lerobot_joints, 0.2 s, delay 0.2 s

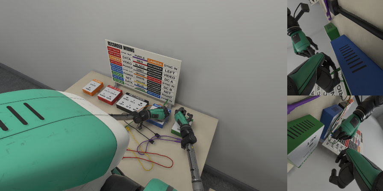R joints 28 26 -39 79 -24 2 -28, 659 -109 144, 99 -12 -8, 12 99 0, 11, tips 18 29 106, 18 66 108, 6 44 74, -10 40 66, -21 39 60. L joints 50 23 -76 62 72 14 -97, 664 33 80, 98 1 -21, -2 100 -1, 0, tips 19 -35 107, 19 -54 108, 6 -45 62, -10 -43 56, -22 -42 51. Torso joints 319. Base. Camera -21 -220 917, 61 37 -70, 51 -86 -1
{"right_j1.pos": 28.1, "right_j2.pos": 25.5, "right_j3.pos": -39.2, "right_j4.pos": 78.9, "right_j5.pos": -24.1, "right_j6.pos": 2.0, "right_j7.pos": -28.3, "right_grip.pos": 12, "right_thumb_x.pos": 17.6, "right_thumb_y.pos": 28.5, "right_thumb_z.pos": 106.4, "right_index_x.pos": 17.6, "right_index_y.pos": 65.7, "right_index_z.pos": 107.6, "right_middle_x.pos": 6.2, "right_middle_y.pos": 43.6, "right_middle_z.pos": 74.1, "right_ring_x.pos": -9.7, "right_ring_y.pos": 40.1, "right_ring_z.pos": 66.3, "right_little_x.pos": -21.2, "right_little_y.pos": 38.9, "right_little_z.pos": 59.7, "left_j1.pos": 49.7, "left_j2.pos": 23.2, "left_j3.pos": -76.4, "left_j4.pos": 61.8, "left_j5.pos": 72.3, "left_j6.pos": 13.8, "left_j7.pos": -97.1, "left_grip.pos": 0, "left_thumb_x.pos": 18.9, "left_thumb_y.pos": -35.1, "left_thumb_z.pos": 106.6, "left_index_x.pos": 18.7, "left_index_y.pos": -54.4, "left_index_z.pos": 108.5, "left_middle_x.pos": 6.1, "left_middle_y.pos": -45.1, "left_middle_z.pos": 62.2, "left_ring_x.pos": -10.2, "left_ring_y.pos": -42.9, "left_ring_z.pos": 55.7, "left_little_x.pos": -22.0, "left_little_y.pos": -42.2, "left_little_z.pos": 51.0, "t1.pos": 319.1, "forward.pos": 0.0, "left.pos": 0.0, "turn_left.pos": 0.0}

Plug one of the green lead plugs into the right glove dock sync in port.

{"right_j1.pos": 28.2, "right_j2.pos": 25.4, "right_j3.pos": -39.1, "right_j4.pos": 78.7, "right_j5.pos": -24.1, "right_j6.pos": 2.1, "right_j7.pos": -28.3, "right_grip.pos": 11, "right_thumb_x.pos": 17.8, "right_thumb_y.pos": 27.8, "right_thumb_z.pos": 106.6, "right_index_x.pos": 17.5, "right_index_y.pos": 65.8, "right_index_z.pos": 107.6, "right_middle_x.pos": 6.1, "right_middle_y.pos": 43.9, "right_middle_z.pos": 73.9, "right_ring_x.pos": -9.7, "right_ring_y.pos": 40.6, "right_ring_z.pos": 66.0, "right_little_x.pos": -21.0, "right_little_y.pos": 38.9, "right_little_z.pos": 59.9, "left_j1.pos": 50.1, "left_j2.pos": 22.6, "left_j3.pos": -77.7, "left_j4.pos": 60.5, "left_j5.pos": 71.4, "left_j6.pos": 14.7, "left_j7.pos": -95.3, "left_grip.pos": 1, "left_thumb_x.pos": 19.6, "left_thumb_y.pos": -41.7, "left_thumb_z.pos": 103.0, "left_index_x.pos": 20.2, "left_index_y.pos": -47.5, "left_index_z.pos": 104.0, "left_middle_x.pos": 6.0, "left_middle_y.pos": -45.2, "left_middle_z.pos": 62.2, "left_ring_x.pos": -10.3, "left_ring_y.pos": -42.9, "left_ring_z.pos": 55.6, "left_little_x.pos": -21.3, "left_little_y.pos": -41.4, "left_little_z.pos": 51.7, "t1.pos": 319.0, "forward.pos": 0.0, "left.pos": -0.1, "turn_left.pos": 0.0}
